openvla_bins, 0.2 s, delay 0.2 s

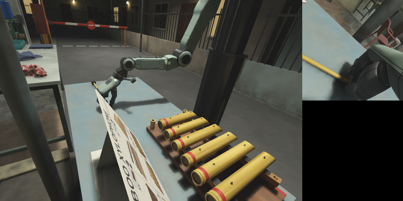R -248 27 834, -12 85 52, -82 21 -53, 6, tips 19 43 149, 31 66 150, 8 68 150, -13 48 75. Base. Camera 463, 9 -88 -48

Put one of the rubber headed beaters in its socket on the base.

128 124 126 128 128 128 0 128 128 128 128 128 128 128 128 128 128 129 127 128 128 128
